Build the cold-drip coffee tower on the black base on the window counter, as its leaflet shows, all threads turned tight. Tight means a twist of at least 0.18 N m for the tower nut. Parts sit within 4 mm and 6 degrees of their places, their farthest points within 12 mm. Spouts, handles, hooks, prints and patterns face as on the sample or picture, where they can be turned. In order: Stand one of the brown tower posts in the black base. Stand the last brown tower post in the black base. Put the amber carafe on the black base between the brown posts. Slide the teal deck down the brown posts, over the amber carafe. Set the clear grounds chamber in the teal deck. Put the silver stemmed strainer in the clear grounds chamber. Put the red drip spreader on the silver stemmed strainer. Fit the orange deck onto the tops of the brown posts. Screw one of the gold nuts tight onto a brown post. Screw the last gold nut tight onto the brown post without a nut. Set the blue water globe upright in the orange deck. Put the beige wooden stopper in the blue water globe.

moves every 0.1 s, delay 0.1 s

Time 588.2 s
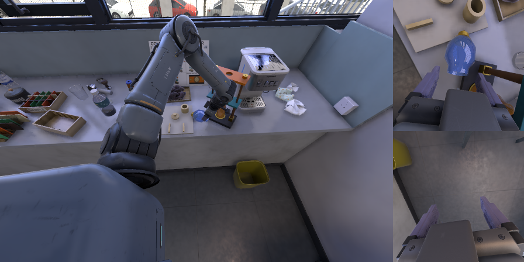C556 R600693187500600500516500401094e510646175 L514662401475591534548481586081e487541367 E581555

L503520504
L502519503
L502516503500501499470
L501510502
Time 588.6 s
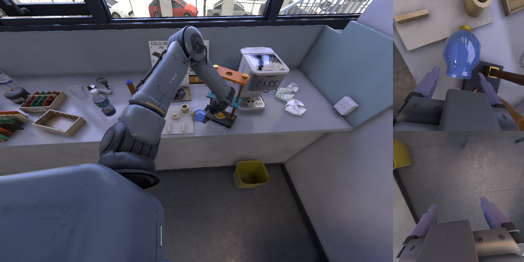C556 R600693187500600500516500401094e510646175 L515670403476591534548480585081e491546367 E581555

L501505501500500500500
hold
hold
hold
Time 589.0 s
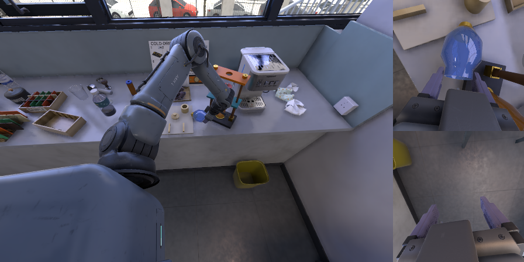C556 R600693187500600500516500401094e510646175 L516672403476591534548480586058e491547367 E581555

hold
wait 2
L497485496
L495469492
L497457491499500498500
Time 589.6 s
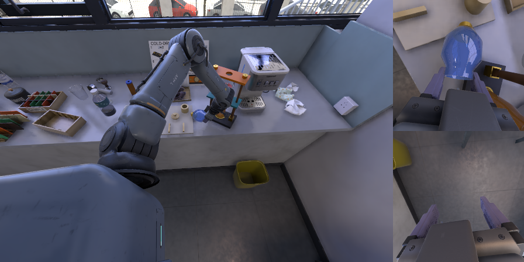C556 R600693187500600500516500401094e510646175 L515667402477591534548480585057e487542367 E581555

L498451490497500496500
L500448491495500495500
L503447493494500493500
L505447494493499492500
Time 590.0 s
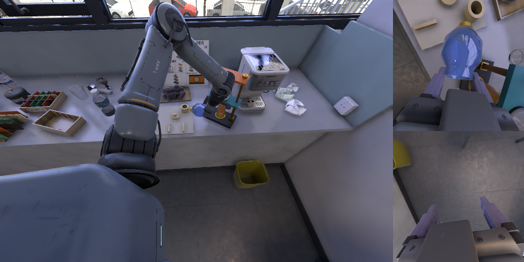C556 R600693187500600500516500401094e510646175 L515645398484594529547482586057e469529366 E581555

L506447494493499491500
L507446494493500490500
L508446495492500489500
L508446495492500489500
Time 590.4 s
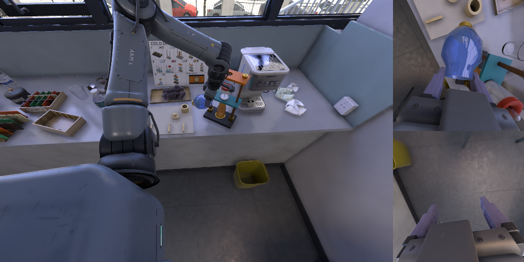C556 R600693187500600500516500401094e510646175 L517622395499598518544485589057e452520361 E581555

L508446495493500489500
L508446495493500489500
L508447495492500489500
L508446496492500489500
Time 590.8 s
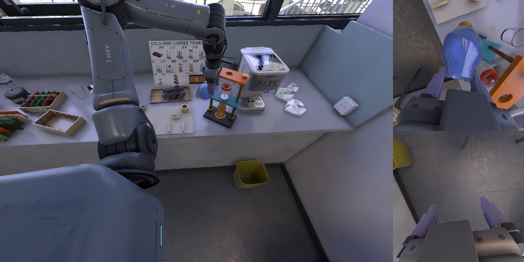C556 R600693187500600500516500401094e510646175 L521598392516599506541488590057e441515356 E581555

L509446497493500489500
L511446500492499488500
L513447503491500486500
L515450509491500485500
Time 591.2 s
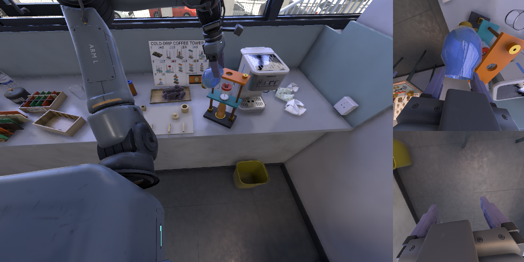C556 R600693187500600500516500401094e510646175 L525573391534594493538492592057e437513353 E581555

L519456515491500485500
L523469525491500484500
L526481533491499484500
L527493539492499485500
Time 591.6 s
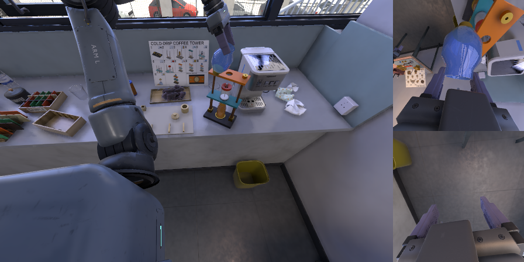C556 R600693187500600500516500401094e510646175 L534557400555581481537497593057e442517358 E581555

L526502539493499486500
L518512529495499490500
L510516517497499494500
L505510507
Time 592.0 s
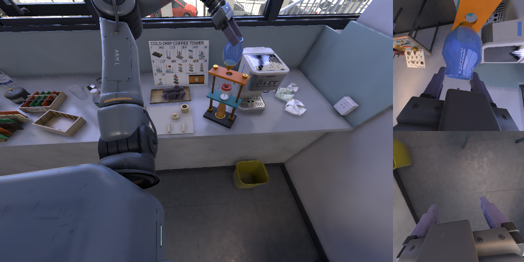C556 R600693187500600500516500401094e510646175 L543559414569568474536499593057e450526365 E581555

L501504502
L500500501
hold
L500501500
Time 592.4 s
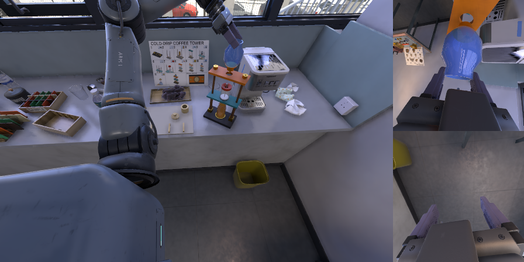C556 R600693187500600500516500401094e510646175 L544561415570567474536499593057e450527365 E581555

L500506500
L500512500
L500513500
L500510500
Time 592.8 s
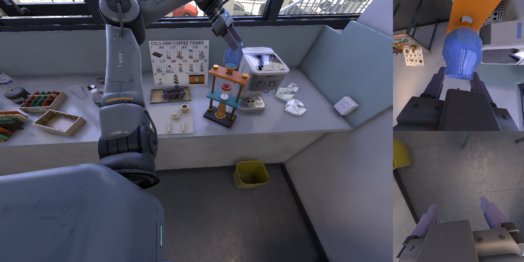C556 R600693187500600500516500401094e510646175 L544564415570567474536499593057e449529367 E581555

L500507500
L500505500
L500503500
hold
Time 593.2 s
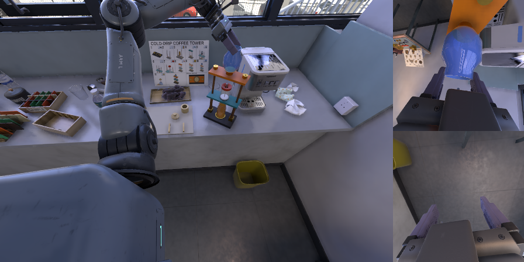C556 R600693187500600500516500401094e510646175 L544567415570567474536499593057e448531367 E581555

hold
L500505500
L500510500
L500510500
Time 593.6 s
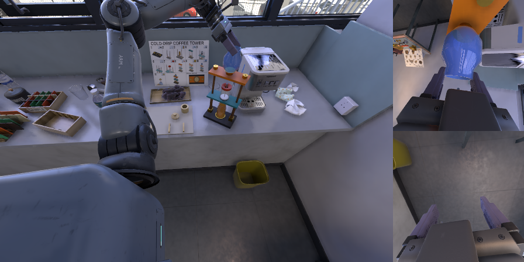C556 R600693187500600500516500401094e510646175 L544569415570567474536499593057e447532368 E581555

L500507500
hold
hold
hold
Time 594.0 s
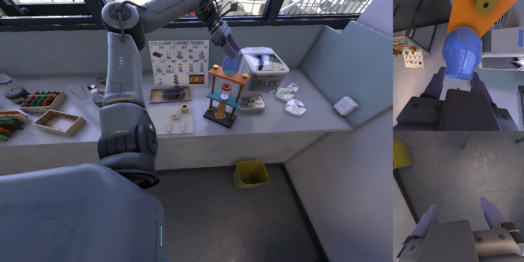C556 R600693187500600500516500401094e510646175 L544572415570567474536499593057e447533368 E581555

L500500500500500500525
hold
hold
hold
hold
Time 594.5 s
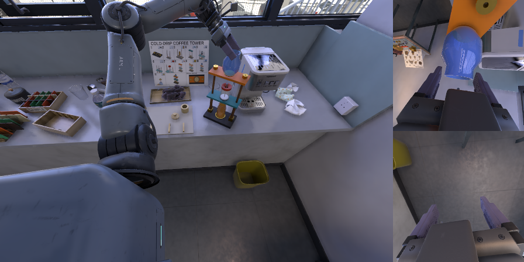C556 R600693187500600500516500401094e510646175 L544572415570567474536499593082e447533368 E581555

hold
L497494501
L491482503501499502500
L479486508501496504500
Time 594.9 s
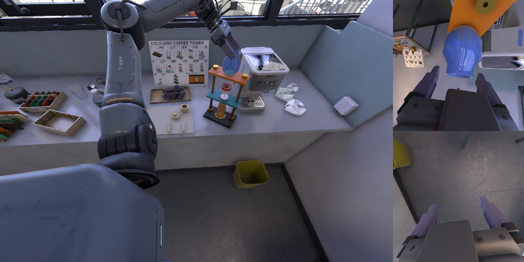C556 R600693187500600500516500401094e510646175 L543568416569568475535499594082e447530367 E581555

L465506513502493507500
L457525514503492509500e480504498
L457533512502493509500e478509499
L458537509502493508496
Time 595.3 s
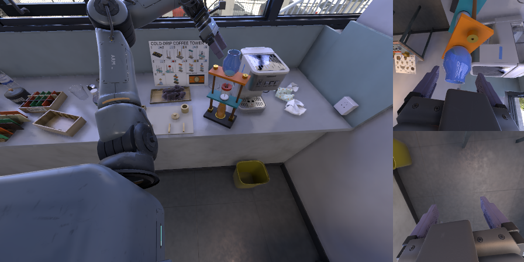C556 R600693187500600500516500401094e510646175 L525576421563576484525500597082e439531365 E581555

L458537506502493509500
L458537503501493509491
L458537500501492509500
L458537497501492509494
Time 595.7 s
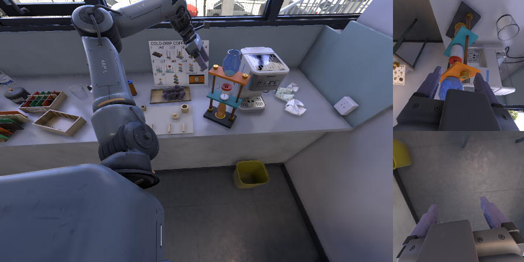C556 R600693187500600500516500401094e510646175 L507593423554584493513500599073e426535363 E581555

L458537496501493509500
L458536495501493509493
L458536493500493509500
L458536492500492509494
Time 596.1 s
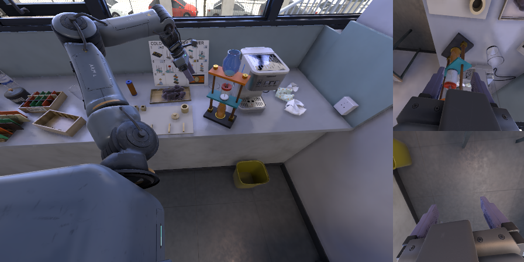C556 R600693187500600500516500401094e510646175 L488609421543590499502500600061e415536358 E581555

L459536492500492508500
L460537492499493508494e484506491
L462539492499494508500
L466542493500494507496
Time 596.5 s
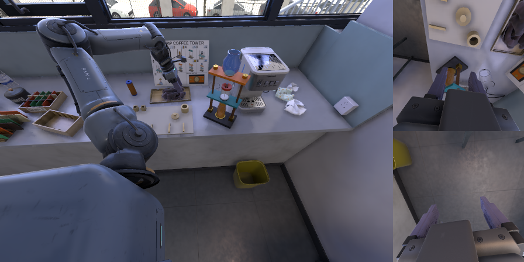C556 R600693187500600500516500401094e510646175 L470626417531595503491500600048e408539354 E581555

L471545494500495506500
L478548496499496505500
L487551498e501520509
L494552499500499501500e503524511
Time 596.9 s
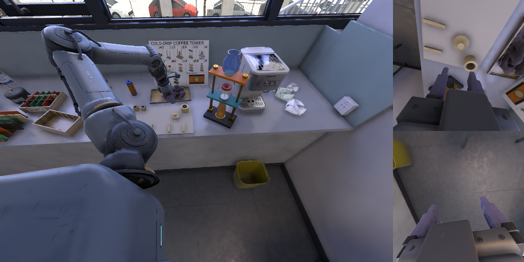C556 R600693187500600500516500401094e510646175 L460648415525597503485500599044e408545355 E581555

L497552499e508522513
L499545500e510518512
L500534500e508515509
L500521500e504510505
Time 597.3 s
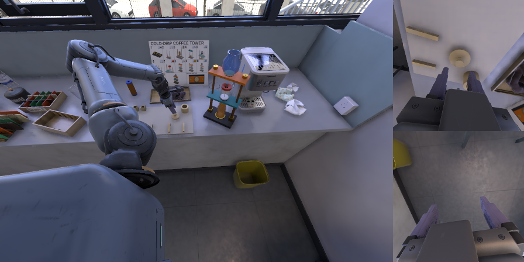C556 R600693187500600500516500401094e510646175 L459668415524597503485501599044e411554361 E581555

L500508500
hold
hold
hold
L500507500
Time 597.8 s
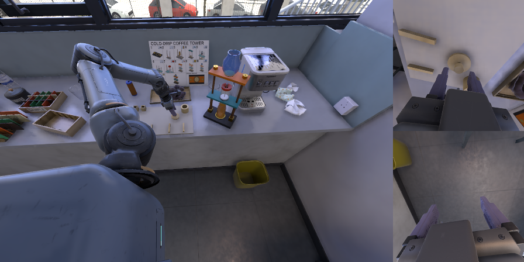C556 R600693187500600500516500401094e510646175 L459670415524597504484500599044e412555361 E581555

L501513500
L501514500
L500511500500500501465
L500507500
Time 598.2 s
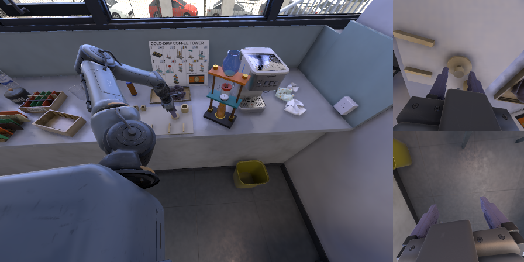C556 R600693187500600500516500401094e510646175 L459675415524597503484500599044e414557363 E581555

L500504500
L499502500
hold
hold
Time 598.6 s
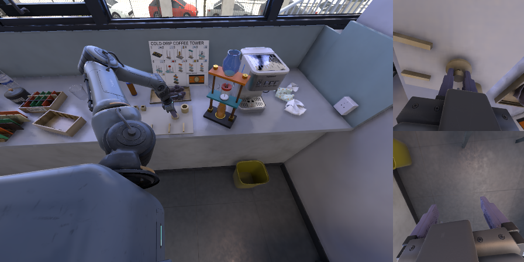C556 R600693187500600500516500401094e510646175 L459677415524597503485500599021e415558364 E581555

hold
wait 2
L503486499
L508470498
L515460497e490486491
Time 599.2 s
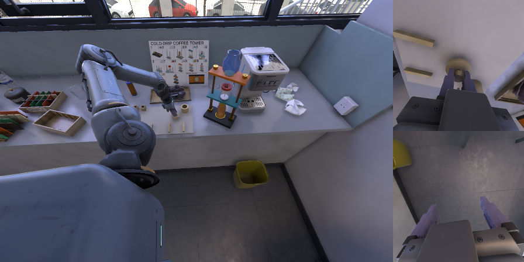C556 R600693187500600500516500401094e510646175 L461670414523597504484500599021e413554362 E581555

L523455495
L528454493
L529455492
L529456492e499491497
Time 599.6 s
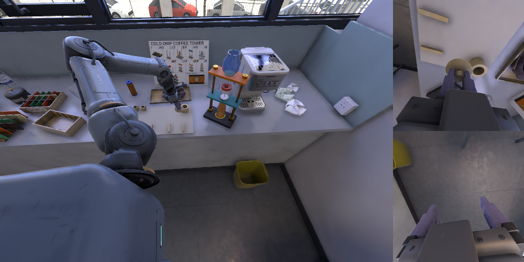C556 R600693187500600500516500401094e510646175 L472650411523597504484500599021e411548359 E581555

L529456492
L530457492
L531457492
L530456493
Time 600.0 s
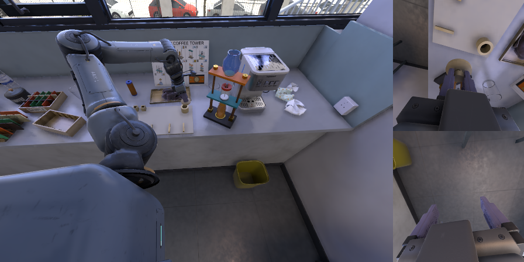C556 R600693187500600500516500401094e510646175 L486630408523597504484500599021e413544359 E581555

L530456492
L529456492e516486504
L529457493e520473500
L530456493e523464496
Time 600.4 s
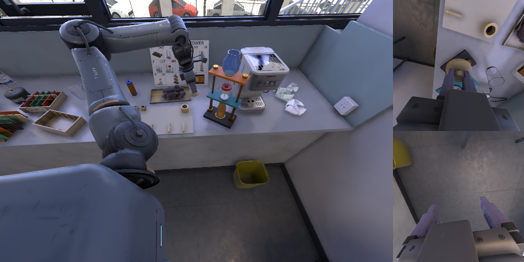C556 R600693187500600500516500401094e510646175 L498610404523597504484500599021e421537361 E581555

L531456492e525462493
L531456492e525467493
L530455493e526467490
L530455493e528469489
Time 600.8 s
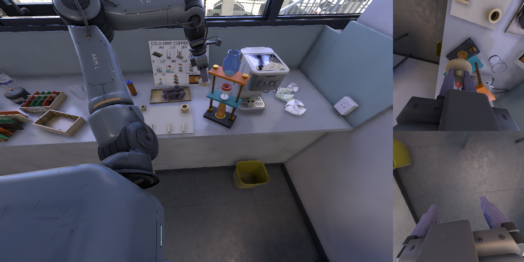C556 R600693187500600500516500401094e510646175 L512590401523597504484500599021e433521357 E581555

L530455494e530474490
L530456497e532476489
L529456501
L529456506
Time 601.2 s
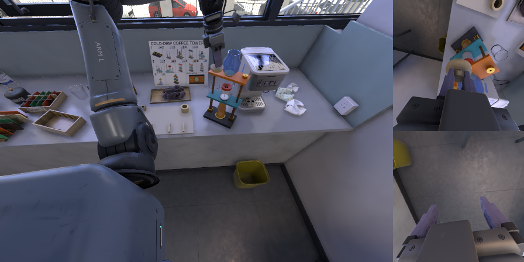C556 R600693187500600500516500401094e510646175 L525571400523597503485500599021e448509352 E581555

L529457512
L527461521
L525468528
L522488531
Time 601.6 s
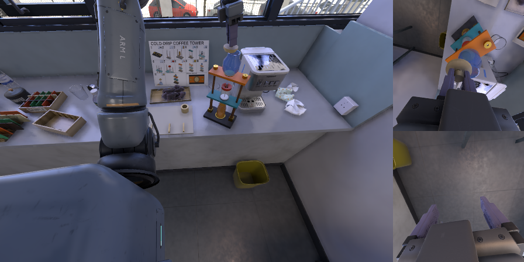C556 R600693187500600500516500401094e510646175 L538553408523597503485501599021e474503344 E581555

L517511529
L509524519e513518515
L502525509
L500515503
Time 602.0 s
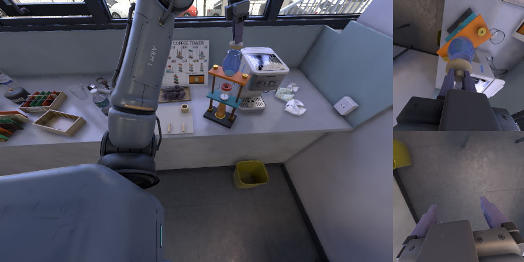C556 R600693187500600500516500401094e510646175 L543561416523597503485500599021e482510349 E581555

hold
hold
L499500500
hold
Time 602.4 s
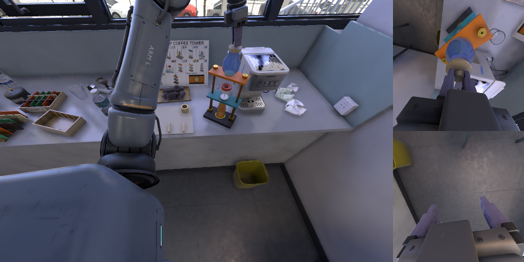C556 R600693187500600500516500401094e510646175 L543562416523597504485500599021e481510350 E581555

L499502500
L499505500
L499506501
L500506500
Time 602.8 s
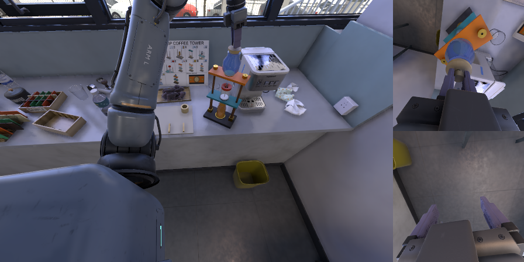C556 R600693187500600500516500401094e510646175 L542564416523597504485500599021e480510350 E581555

L500506500
L499506500
L499509499
L499510498
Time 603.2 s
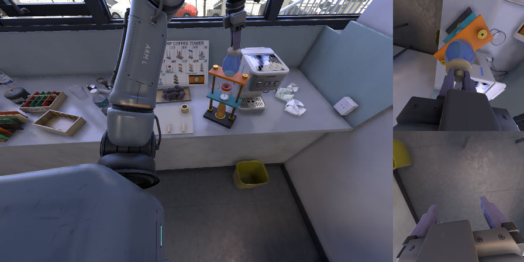C556 R600693188500600500516500401094e510646175 L542565416524597504485500599021e478511351 E581555

L499513498
L499514498
L499514498
hold
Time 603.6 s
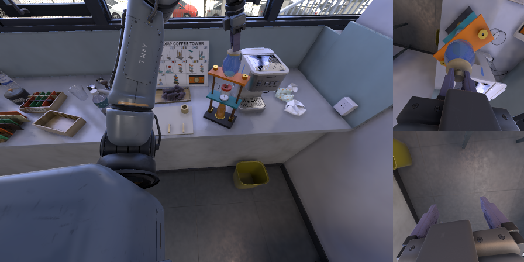C556 R600693188500600500516500401094e510646175 L542566416524597504485499599021e476511352 E581555

hold
L499506499
L500499500
L500498500
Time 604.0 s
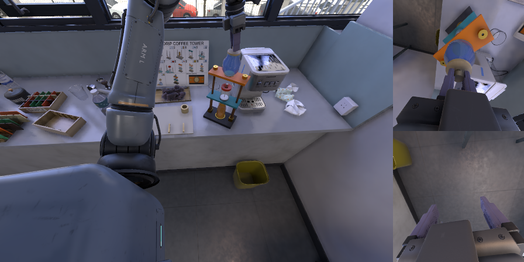C556 R600693187500600500516500401094e510647175 L542566416524597504485500599021e477511351 E581555

hold
L500498500
hold
hold
L500498500
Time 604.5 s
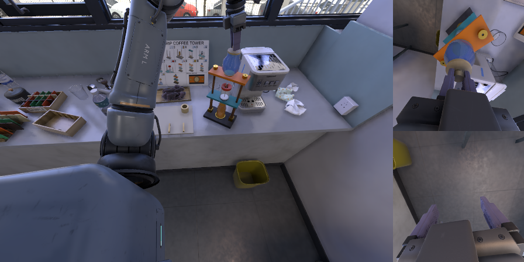C556 R600693187500600500516500401094e510646175 L542565416523597504485500599021e478511351 E581555

L500497500
hold
hold
hold
L500502500
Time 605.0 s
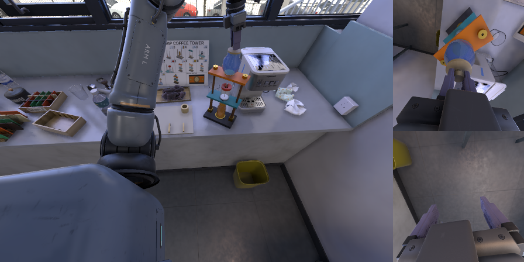C556 R600693187500600500516500401094e510646175 L542565416523597504485500599021e479510351 E581555

L500505500500500500522
hold
hold
hold
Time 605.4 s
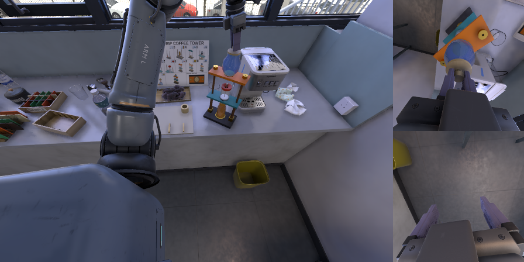C556 R600693187500600500516500401094e510646175 L542566416524597504485500599024e478511352 E581555

hold
hold
L500498500
L500488500
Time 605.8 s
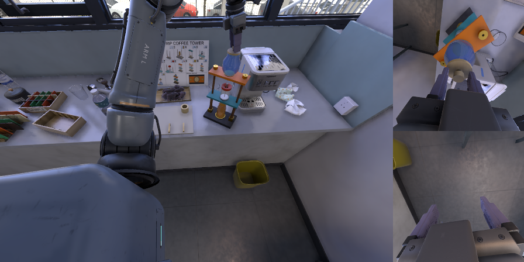C556 R600693187500600500516500401094e510646175 L542566416523597504485500599043e478511351 E581555

L497478499
L484477496
L469482492
L459491490
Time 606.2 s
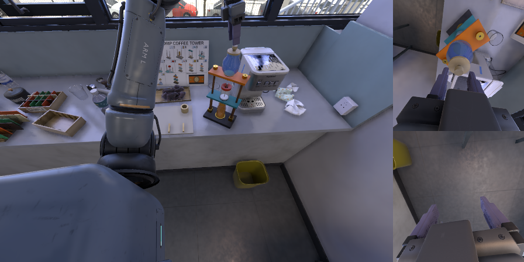C556 R600693187500600500516500401094e510646175 L535557414524597504484500599043e474506347 E581555

L456499489e452494502
L455504489e451497499
L456504488e453495493
L457504489
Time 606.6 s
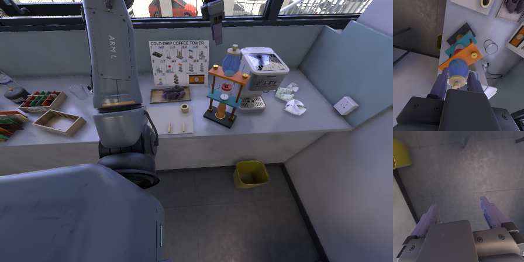C556 R600693187500600500516500401094e510646175 L515557409524597504485500599043e452503346 E581555

L461504490
L469503492
L478502494
L488501497
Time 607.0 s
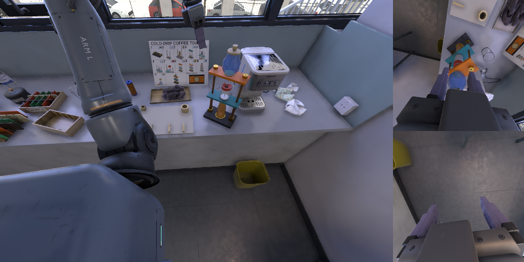C556 R600693187500600500516500401094e510646175 L501559406524597504485500599043e438504344 E581555

hold
hold
hold
hold
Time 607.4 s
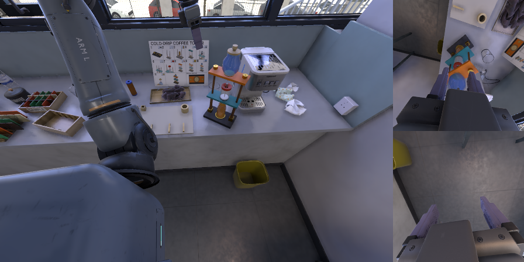C556 R600693187500600500516500401094e510646175 L500559405523597504485500599043e437504343 E581555

hold
hold
hold
hold
